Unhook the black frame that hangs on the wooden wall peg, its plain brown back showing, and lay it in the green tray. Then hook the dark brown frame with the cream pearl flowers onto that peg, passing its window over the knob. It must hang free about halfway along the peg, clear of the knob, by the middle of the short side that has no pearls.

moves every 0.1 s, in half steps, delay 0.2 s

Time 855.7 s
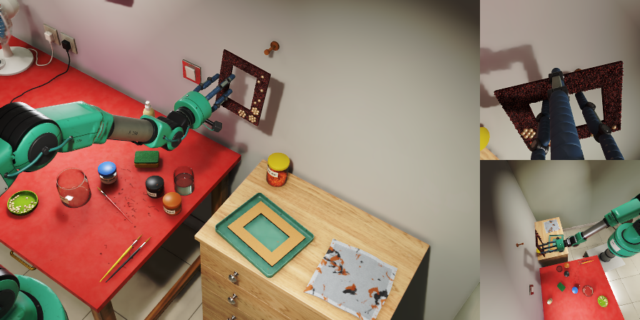C548 R501777597557503582467409526056e400697454

R521496527
R508498512
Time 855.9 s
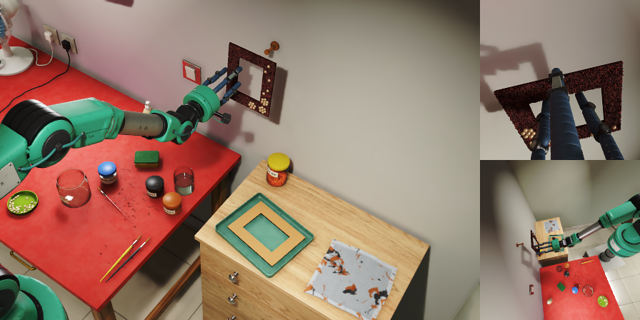C548 R508776605557500582461412527056e405701461

hold
hold
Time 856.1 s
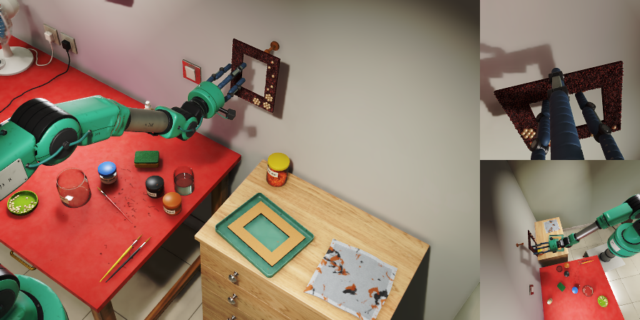C548 R510776607557500582461412527056e406702462

hold
hold
